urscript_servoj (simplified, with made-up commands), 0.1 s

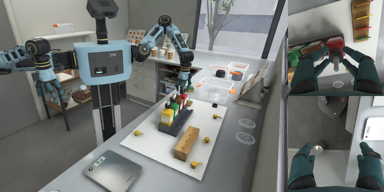R joints 99 92 -70 141 113 -108 18, 280 -300 303, 0 0 -100, 83 56 0, 112, tips 19 -66 131, 19 66 131, -19 66 131, -19 -66 131. L joints 35 136 -61 134 -71 56 114, 234 464 178, 0 0 -100, -38 92 0, 32, tips 19 24 131, 19 -24 131, -19 -24 131, -19 24 131. Torso joints 819. Base. Camera 1114 -191 667, -82 35 -45, 39 92 0
right: servoj([1.7202, 1.6129, -1.2169, 2.4639, 1.9735, -1.8826, 0.3152])
right: rq_move(0)
right: set_thumb([0.019, -0.066, 0.131])
right: set_index([0.019, 0.066, 0.131])
right: set_middle([-0.019, 0.066, 0.131])
right: set_ring([-0.019, -0.066, 0.131])
left: servoj([0.6171, 2.3764, -1.0693, 2.3369, -1.2363, 0.9738, 1.9923])
left: rq_move(182)
left: set_thumb([0.019, 0.024, 0.131])
left: set_index([0.019, -0.024, 0.131])
left: set_middle([-0.019, -0.024, 0.131])
left: set_ring([-0.019, 0.024, 0.131])
set_torso([0.819])
set_base([0.000, 0.000, 0.0000])

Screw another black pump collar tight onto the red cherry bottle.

left: servoj([0.6243, 2.3814, -1.0782, 2.3428, -1.2384, 0.9649, 1.9813])
left: rq_move(213)
left: set_thumb([0.019, 0.012, 0.131])
left: set_index([0.019, -0.012, 0.131])
left: set_middle([-0.019, -0.012, 0.131])
left: set_ring([-0.019, 0.012, 0.131])
set_base([0.000, 0.000, -0.0002])
